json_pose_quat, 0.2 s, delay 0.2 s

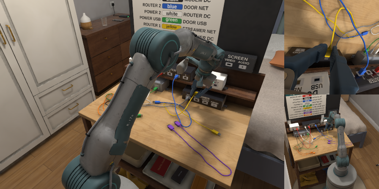R 661 -161 97, 17 24 -95, 22 94 28, 14. Base. Camera -169 -275 645, 74 37 -56, 41 -91 -5
{"arm": {"position": [0.661, -0.161, 0.097], "rotation": [0.072, 0.122, 0.981, 0.132], "gripper": 0.014}, "base": [0.000, 0.000, 0.000]}

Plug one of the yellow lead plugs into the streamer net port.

{"arm": {"position": [0.670, -0.158, 0.041], "rotation": [0.069, 0.073, 0.985, 0.137], "gripper": 0.007}}
